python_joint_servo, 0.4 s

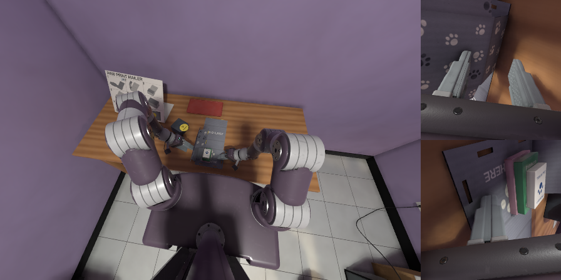R joints -3 47 83 43 89 51 -81, 347 -1 736, 2 77 -63, 1 63 77, 0. L joints 29 44 51 77 52 47 -79, 352 201 801, -3 -68 -73, 1 73 -68, 52. Torso joints 738. Base. Camera 4 12 1595, 47 7 -88, 15 -99 0
right.servo_j([-0.048, 0.817, 1.448, 0.757, 1.547, 0.884, -1.419])
right.gripper.move(0.000)
left.servo_j([0.498, 0.764, 0.891, 1.341, 0.915, 0.829, -1.383])
left.gripper.move(0.052)
torso.move(0.738)
base.move(0.000, 0.000, 0.000)

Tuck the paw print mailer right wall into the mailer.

right.servo_j([-0.057, 0.827, 1.446, 0.751, 1.556, 0.867, -1.416])
left.servo_j([0.416, 0.753, 0.938, 1.347, 1.028, 0.816, -1.424])
left.gripper.move(0.094)
